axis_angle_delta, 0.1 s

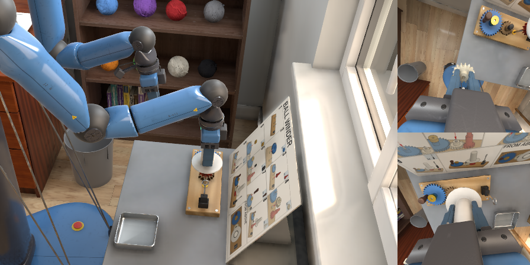R 556 -80 144, 0 0 -100, 0 -100 0, 39. L 396 116 176, 17 -5 -98, -1 -100 5, 21. Base. Camera 466 -1114 1124, 4 76 -65, 100 -1 6

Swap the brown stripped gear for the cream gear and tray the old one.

right position: 0.0 0.0 2.4; gripper: 2.9
left position: -0.4 0.5 1.4; rotation: -0.31 -0.95 0.00 1.6; gripper: 0.0
base: 0.0 0.0 0.0
